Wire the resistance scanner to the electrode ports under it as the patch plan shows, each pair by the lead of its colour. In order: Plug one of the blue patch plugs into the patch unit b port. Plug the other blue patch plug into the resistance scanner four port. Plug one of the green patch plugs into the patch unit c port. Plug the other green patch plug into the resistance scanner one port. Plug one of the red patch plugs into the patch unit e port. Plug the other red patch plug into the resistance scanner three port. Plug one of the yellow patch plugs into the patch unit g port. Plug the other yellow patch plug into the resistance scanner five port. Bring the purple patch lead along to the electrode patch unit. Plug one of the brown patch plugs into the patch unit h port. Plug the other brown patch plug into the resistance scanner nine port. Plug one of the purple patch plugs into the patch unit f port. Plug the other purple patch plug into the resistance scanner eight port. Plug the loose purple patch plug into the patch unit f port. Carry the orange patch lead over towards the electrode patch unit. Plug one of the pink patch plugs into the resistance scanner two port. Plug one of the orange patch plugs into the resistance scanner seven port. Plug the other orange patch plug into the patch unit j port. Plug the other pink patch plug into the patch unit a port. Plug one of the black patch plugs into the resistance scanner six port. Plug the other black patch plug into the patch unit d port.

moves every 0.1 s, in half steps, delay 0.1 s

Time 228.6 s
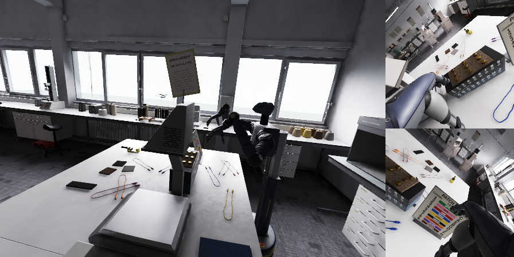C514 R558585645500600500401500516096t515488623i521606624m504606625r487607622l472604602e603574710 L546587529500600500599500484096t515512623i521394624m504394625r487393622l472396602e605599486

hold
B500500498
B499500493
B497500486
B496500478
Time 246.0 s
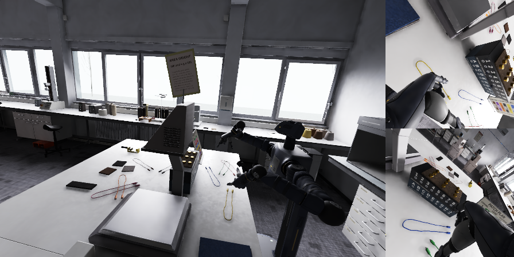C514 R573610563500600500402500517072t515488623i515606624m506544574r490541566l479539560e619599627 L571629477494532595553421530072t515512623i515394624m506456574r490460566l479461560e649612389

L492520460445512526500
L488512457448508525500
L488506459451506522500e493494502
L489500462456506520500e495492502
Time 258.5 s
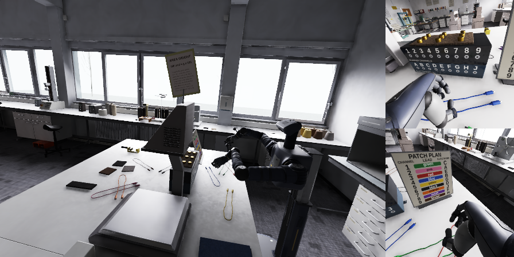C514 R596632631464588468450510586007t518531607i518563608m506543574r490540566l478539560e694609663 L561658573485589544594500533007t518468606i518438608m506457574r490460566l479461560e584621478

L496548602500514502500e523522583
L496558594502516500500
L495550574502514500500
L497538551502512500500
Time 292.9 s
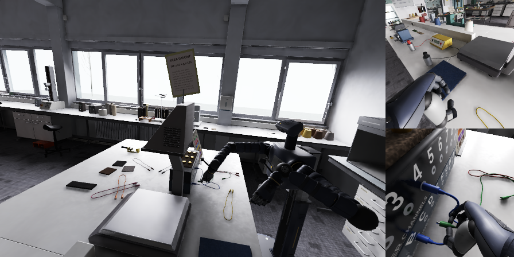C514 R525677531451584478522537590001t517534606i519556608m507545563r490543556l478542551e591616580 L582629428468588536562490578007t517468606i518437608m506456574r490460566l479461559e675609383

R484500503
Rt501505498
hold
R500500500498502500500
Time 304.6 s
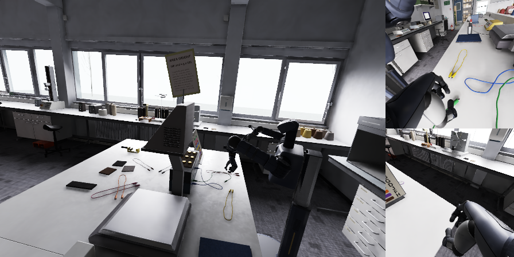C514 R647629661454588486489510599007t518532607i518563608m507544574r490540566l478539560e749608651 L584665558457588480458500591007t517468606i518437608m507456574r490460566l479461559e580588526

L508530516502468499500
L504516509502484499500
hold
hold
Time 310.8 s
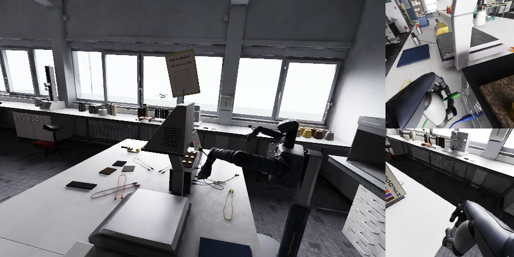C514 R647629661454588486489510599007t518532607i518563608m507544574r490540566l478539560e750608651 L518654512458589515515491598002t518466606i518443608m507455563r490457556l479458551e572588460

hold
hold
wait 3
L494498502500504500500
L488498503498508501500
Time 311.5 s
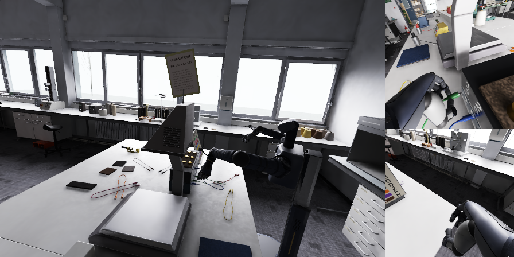C514 R647629661454588486489510599007t518532607i518563608m507544574r490540566l478539560e750608651 L518654512458589515515491598002t518466606i518443608m507455563r490457556l479458551e572588460

L488500503
L488500503
L489500502
L491500501
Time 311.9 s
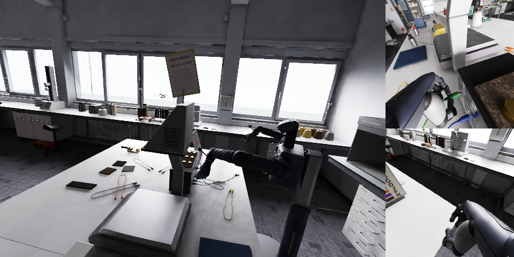C514 R647629661454588486489510599007t518532607i518563608m507544574r490540566l478539560e750608651 L516654513458589515519492598002t518466606i518443608m507455563r490457556l479458551e572588461

Le498510497
hold
L500500500
hold
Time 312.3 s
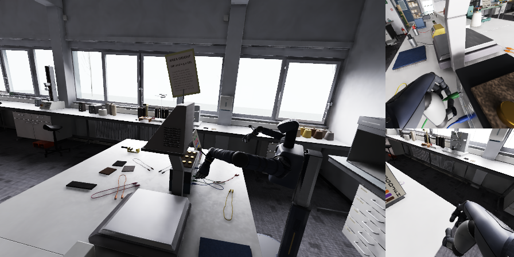C514 R647629661454588486489510599007t518532607i518563608m507544574r490540566l478539560e750608651 L515654513458589515518492598002t518466606i518443608m507455563r490457556l479458551e571590460

hold
hold
hold
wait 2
L497500499t500493497i501506497r500500501l500500501
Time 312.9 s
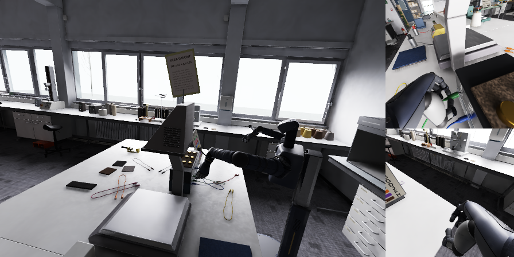C514 R647629661454588486489510599007t518532607i518563608m507544574r490540566l478539560e750608651 L515654513458589515518492598002t518466606i518443608m507455563r490457556l479458551e571590461

L493500500502500499500t501490495i502509495
L491500501
L489500502t501489494i502511494r499500499
L486500504t502487494i502513493m500500499l500500499
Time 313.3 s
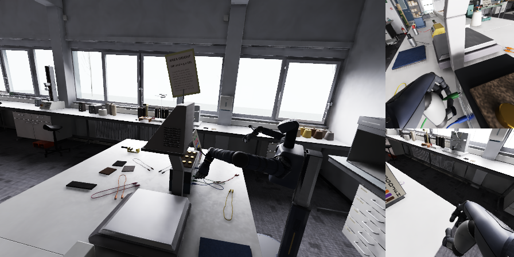C514 R648629660454588486489510599007t518532607i518563608m507544574r490540566l478539560e750608651 L514654513458589516518491598001t518465606i519443608m507455563r490457557l478458552e571590461

L483500504t502485492i503515491
L483500504t503484491i503517489
L482500505t504482489i503519487r500499500
L479500509t505480488i504521485
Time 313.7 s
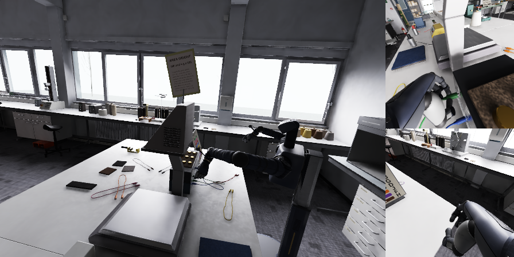C514 R648629660454588486489510599007t518532607i518563608m507544574r490540566l478539560e750608651 L513654513458590516518491598000t516464605i519443608m507455563r489458556l478458551e571590461

L479500509
R495502503 L478502507t505480488i504521486
hold
L491500504501502502500
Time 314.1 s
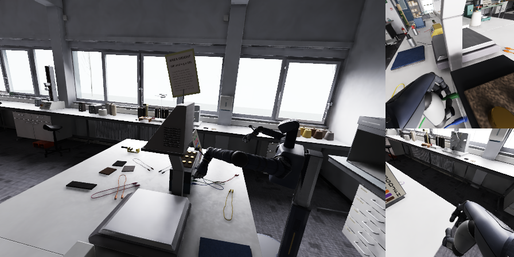C514 R648629660454588486489510599007t518532607i518563608m507544574r490540566l478539560e750608651 L511654513458590516518491598000t515464605i518443608m507455563r490457556l478458551e571590463

L495500503
L497500502
R496502501 L497500502
hold
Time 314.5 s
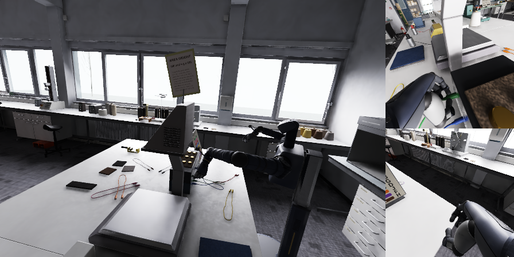C514 R647629661454588486489510599007t518532607i518563608m507544574r490540566l478539560e750608651 L512654513458589516519491598000t515464606i519443608m507455563r490457556l478458551e571590462

hold
L497500502t503485491i503516489
L498500501t501495497i501506497
Lt500501500i500499500
L501500502t500502500i500498500
L509496499t500503500i500497500
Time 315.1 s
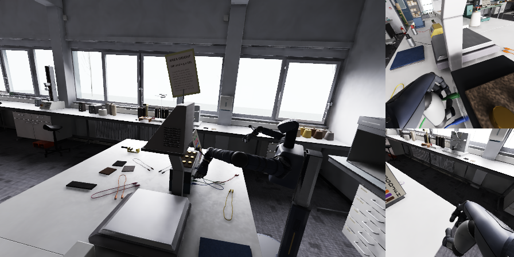C514 R647629661454588486489510599007t518532607i518563608m507544574r490540566l478539560e750608651 L512654513458589517519491598001t515465606i519442608m507455563r490457556l478458551e571590462

L526492495t500504502i499497500
L557482488t500503500
L587474483t501500500i499497500m500501504r500502503l500501503
L607472484498506501500t502499499i500499499m500501506r500501503e524488453
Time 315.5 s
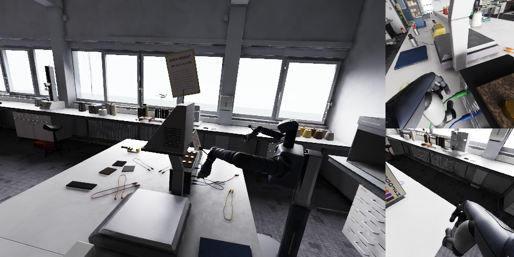C514 R647629661454588486489510599007t518532607i518563608m507544574r490540566l478539560e750608651 L520651512458589517519491598008t515469606i518438609m507455563r490457556l478458551e572589458

L614478491497516502500m500500506r500502507l501502506e523490458
L600494510493534504500t501500500m500500506l501500503e514498471
L585508530490550507500m500500506r500500504l500499503e506498487
L579518550492556506500r500500502l500500502e498492511
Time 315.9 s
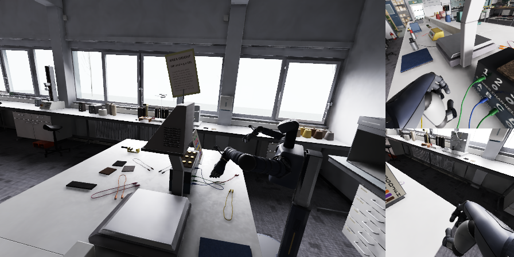C514 R647629661454588486489510599007t518532607i518563608m507544574r490540566l478539560e749608651 L543648512458588522537495593007t517468606i518437608m507456571r490459563l478460556e577588449

L580518567493554504500r500500502e487486535
L576516582497548502500e481482561
L569514593500542500500l501500501e478478582
L568516602499540498500r500501501l501500501e477480599
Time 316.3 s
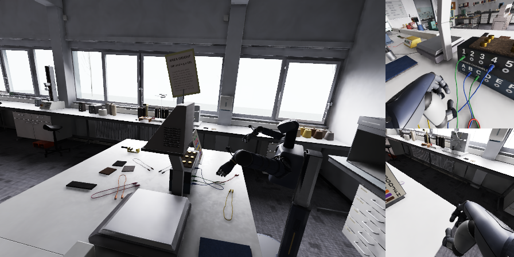C514 R647629660454588486489510599007t518532607i518563608m507544574r490540566l478539560e749608651 L560652528466588533569500572007t517468606i518437608m507456574r490459565l478460558e574585457

L567516604500538500500e481484609
R500500500 L574516600502538499500l500501501e488490609
L580514595502540499500e496494606
L587514587500540500500e502498604
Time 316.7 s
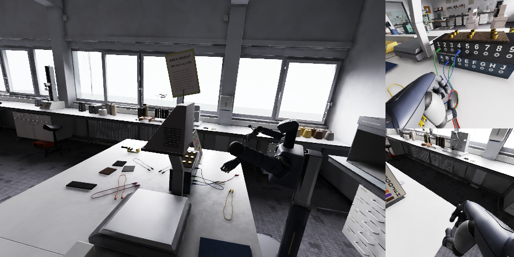C514 R647629661454588486489510599007t518532607i518563608m507544574r490540566l478539560e749608651 L576655550477588541587500549007t517468606i518437608m507456574r490460566l479461560e571582480

L589516580500540500500e509504600
L588522574502542499500e511508589
L583532567501546497500
L570546554500554500500
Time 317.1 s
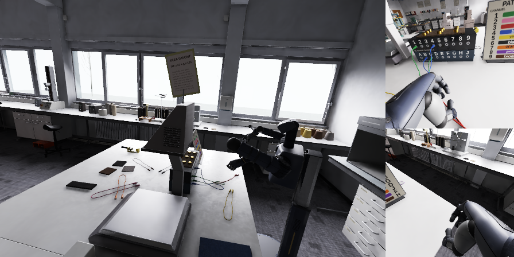C514 R647629661454588486489510599007t518532607i518563608m507544574r490540566l478539560e749608651 L596660568490588546598501520007t517468606i518437608m507456574r490460566l478461560e572582503

L555558543500558500500
L540552524500550500500
L527538508502536499500
L514520500502520499500
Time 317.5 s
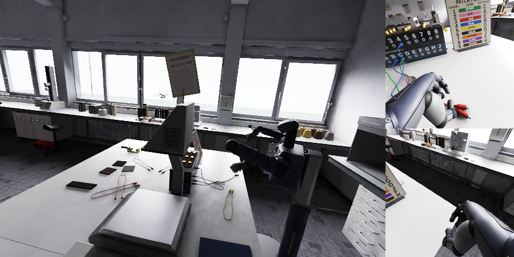C514 R647629661454588486489510599007t518532607i518563608m507544574r490540566l478539560e750608651 L608670576508588546598501482007t517468606i518437608m507456574r490460566l478461560e572589511

hold
L499500498
hold
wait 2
L497500499
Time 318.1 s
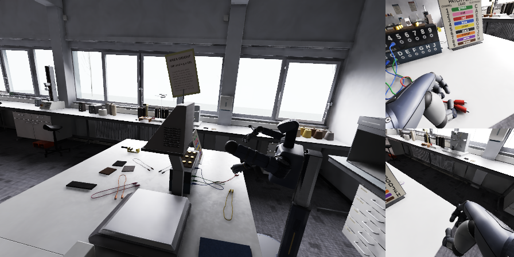C514 R647629661454588486489510599007t518532607i518563608m507544574r490540566l478539560e750608651 L610672576511588546597500477007t517468606i518437608m507456574r490460566l478461560e572590510

hold
hold
hold
L519502507499500496500t500509501i499492500
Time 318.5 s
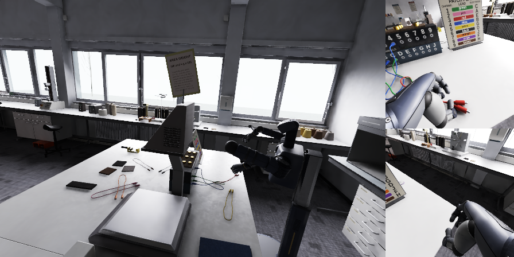C514 R647629661454588486489510599007t518532607i518563608m507544574r490540566l478539560e750608651 L609672576511588546597500477007t517468606i518437608m507456574r490460566l478461560e571590510

L536504514497500492500t499516503i498484501
L544504516496500491500t497517506i497482506
L544504516498500489500t497512505i498488505e514504536
L544504516498500489500
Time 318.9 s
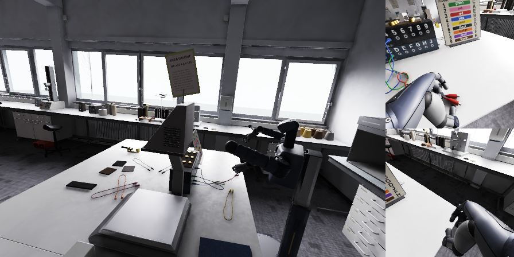C514 R647629661454588486489510599007t518532607i518563608m507544574r490540566l478539560e750608651 L617673578516588544597494477032t515485611i515420612m507456574r490460566l478461560e573592515

L542502516498500489500
L526502509t500501500
Lt501500500
hold
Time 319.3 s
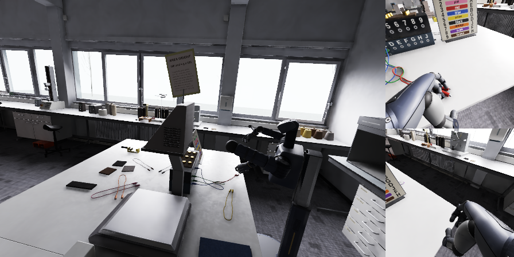C514 R647629661454588486489510599007t518532607i518563608m507544574r490540566l478539560e749608651 L624673581521588543597488477037t514489612i515418613m507456574r490460566l478461560e576593522

hold
hold
hold
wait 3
L503524508
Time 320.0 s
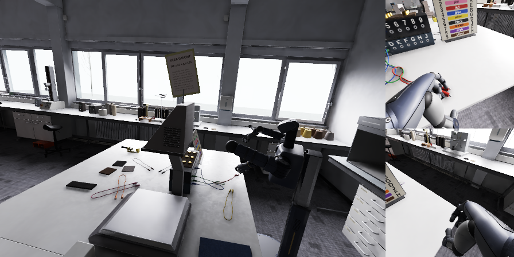C514 R647629661454588486489510599007t518532607i518563608m507544574r490540566l478539560e749608651 L624674581521588543597488477037t515488612i515418613m507456574r490460566l478461560e576593522

L506544513
L505542511
L501528504e496536505
L500516500e491538494
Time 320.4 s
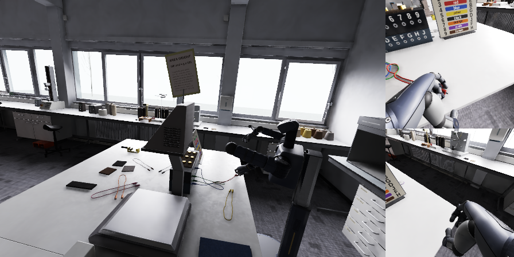C514 R647629661454588486489510599007t518532607i518563608m507544574r490540566l478539560e750608651 L625680583521588543597488477037t515488612i515418613m507456574r490460566l478461560e576599526

L498512497e492532491
L494510499
L489506502
L482506505
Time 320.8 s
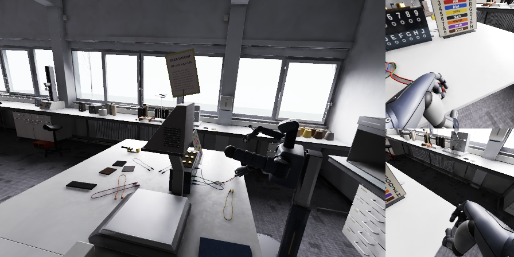C514 R647629660454588486489510599007t518532607i518563608m507544574r490540566l478539560e750608651 L625682583520588544597489477036t515488612i516419613m507456574r490460566l478461560e575605525

L476504507i498498501
L473502506i498498501
L476500507i499497501
L476500507
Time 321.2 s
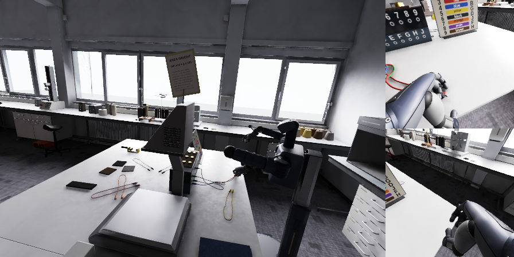C514 R647629661454588486489510599007t518532607i518563608m507544574r490540566l478539560e750608651 L620683585521588544597489477036t515489612i515420613m507456574r490460566l478461560e574604522

L477502508
L481502508i499497501
L484500506
L491496504i500497500r500499500
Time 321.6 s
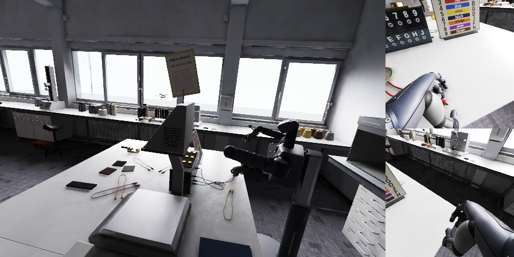C514 R647629661454588486489510599007t518532607i518563608m507544574r490540566l478539560e750608651 L616683586521588544597489477037t515489612i515418614m507456574r490460566l478461560e572603519

L497488502i500498500
L500474500
L502466499i500502500
L502476499i501502500
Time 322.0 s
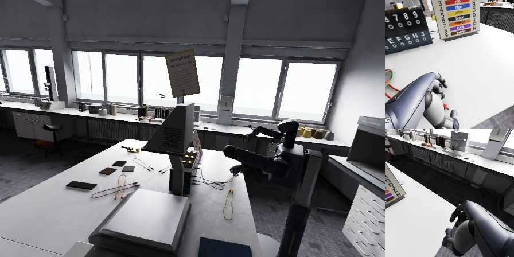C514 R647629661454588486489510599007t518532607i518563608m507544574r490540566l478539560e750608651 L614680587521588543597488477038t515488612i514415614m507456574r490460566l478461560e572600517

hold
hold
hold
hold
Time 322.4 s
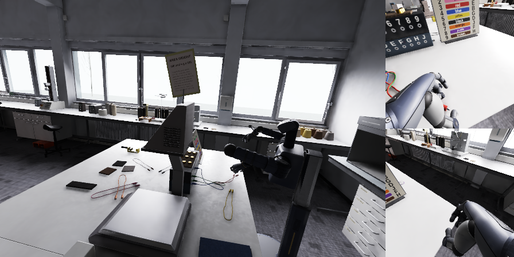C514 R647629661454588486489510599007t518532607i518563608m507544574r490540566l478539560e750608651 L615677587521588544597489477037t515488612i515417614m507456574r490460566l478461560e572598516

hold
L502500499
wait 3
Lt501493494i501508494
Lt502488494i502512494
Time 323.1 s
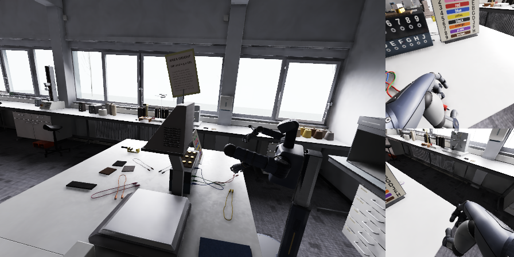C514 R647629661454588486489510599007t518532607i518563608m507544574r490540566l478539560e750608651 L615677587521588544597488477037t515488612i515417614m507456574r490460566l478461560e572598516

Li501511495
Lt502490499i501506499
Li501505500
L499498496t500501500i501502499
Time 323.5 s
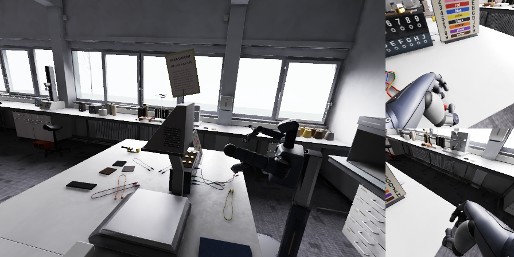C514 R647629661454588486489510599007t518532607i518563608m507544574r490540566l478539560e750608651 L615677587521588544597488477018t517476607i517430608m507456574r490460566l478461560e572598516

L487490477502500506500t499498498i501508497m500500498r500500498l501500498
L472482458503500512500t500500499i500502500m499500500r500501500l501500500
L467478447503500515500t500497500r500500501e491472458
L469478451503500515500t501494499i501505499m500501500r500500499l500500499
